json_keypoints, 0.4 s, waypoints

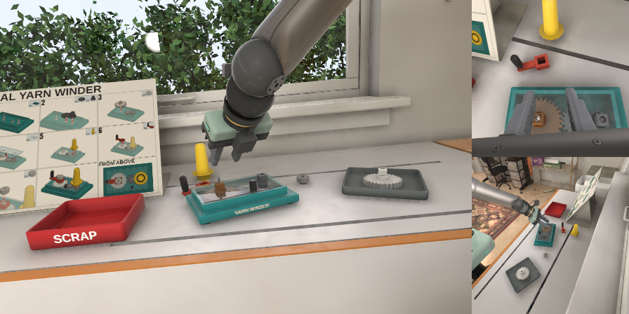R 471 414 99, 65 29 -70, 41 -91 0, 36. Camera -106 393 242, 97 0 -24, -2 -100 -9
{"arm": {"points": [393.3, 379.1, 183.0, 459.8, 439.4, 98.5, 482.7, 387.9, 98.5]}}

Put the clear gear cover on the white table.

{"arm": {"points": [357.0, 337.5, 178.0, 427.2, 392.8, 93.1, 446.4, 339.8, 93.1]}}
